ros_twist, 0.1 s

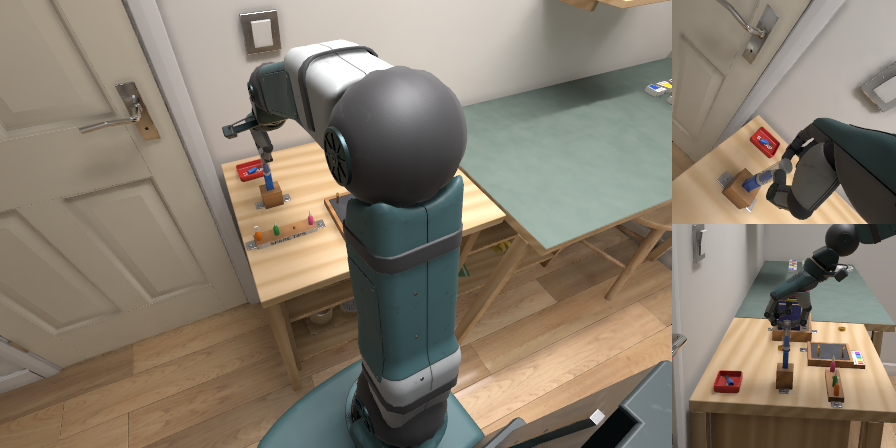R 609 -49 966, 0 0 -100, 99 -11 0, 6, tips 18 32 106, 18 61 108, 7 45 63. Camera 7 132 1424, 56 -35 -75, -53 -85 0

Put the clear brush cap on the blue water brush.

twist: {linear: {x: 0.000, y: 0.000, z: -0.013}, angular: {x: 0.00, y: 0.00, z: 0.00}}
gripper: {position: 0.000}
thumb: {thumb_x: 0.000, thumb_y: 0.000, thumb_z: 0.000}
index: {index_x: 0.000, index_y: 0.000, index_z: 0.000}
middle: {middle_x: 0.000, middle_y: 0.000, middle_z: 0.000}
